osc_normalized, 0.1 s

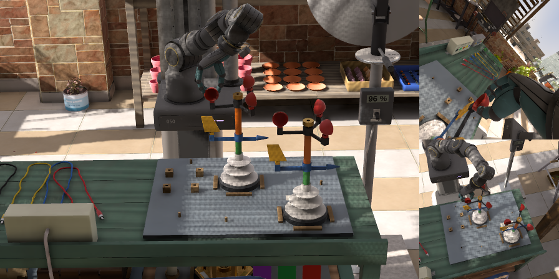R 528 110 1168, 1 2 -100, -2 -100 -2, 23, tips 13 20 104, 18 58 105, 3 53 105. Base. Camera 2282 190 1891, -89 -4 -45, -3 100 -3

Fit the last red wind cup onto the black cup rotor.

[-0.002, 0.004, 0.007, 0.000, 0.000, 0.000, 0.80, -0.001, -0.013, 0.006, 0.002, 0.018, 0.006, 0.005, 0.006, 0.002, 0.000, 0.000, 0.000]
